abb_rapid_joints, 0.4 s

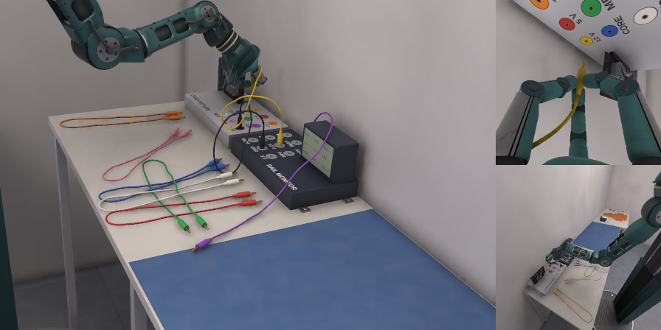R joints 11 21 83 -28 -64 -78, 648 -121 135, 69 13 -71, 0 98 19, 7, tips 0 -10 152, 13 8 152, -8 5 151. Torso joints 779. Base. Camera -589 -1072 677, 71 54 -45, 63 -77 6
MoveAbsJ [11.3,20.9,82.8,-27.6,-63.7,-77.7], vmax, fine, tool0;
g_MoveTo 6.6;
Set_thumb [0.0,-10.4,151.6];
Set_index [13.1,7.5,151.6];
Set_middle [-8.1,4.7,151.3];
Set_torso [778.9];
Set_base [0.0,0.0,0.0];

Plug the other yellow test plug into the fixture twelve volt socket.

MoveAbsJ [7.1,35.7,56.4,-37.9,-59.6,-90.5], vmax, fine, tool0;
g_MoveTo 0.0;
Set_thumb [0.0,2.8,144.3];
Set_index [-4.0,-2.5,140.6];
Set_middle [8.4,-5.0,140.1];
